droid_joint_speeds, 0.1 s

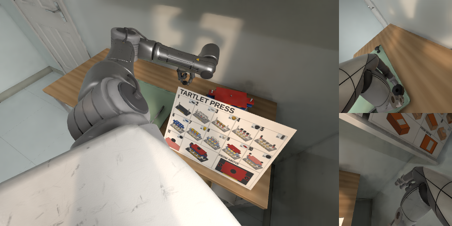R joints 107 49 -56 93 -100 101 -115, 573 -41 542, 0 0 -100, 100 0 0, 104, tips 9 -10 133, 25 112 135, 7 113 135, -11 113 131. L joints 36 76 -52 112 61 -112 155, 504 547 120, 0 1 -100, 41 -91 -1, 12, tips 15 -31 134, 17 -71 135, 7 -48 68, -11 -46 60. Torso joints 761. Base. Head 58 53. Camera 95 65 651, 32 51 -80, 84 -54 0

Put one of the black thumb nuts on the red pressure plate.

[-0.05, 0.01, -0.01, 0.08, -0.02, -0.03, 0.06, 0.00, 0.000, 0.000, 0.000, 0.000, 0.000, 0.000, 0.000, 0.000, 0.000, 0.000, 0.000, 0.000, 0.67, -0.25, -0.64, -0.04, 0.13, 0.09, 0.15, 1.00, 0.000, 0.000, 0.000, 0.000, 0.000, 0.000, 0.000, 0.000, 0.000, 0.000, 0.000, 0.000, 0.035, 0.000, 0.000, 0.00, 0.00, 0.00]
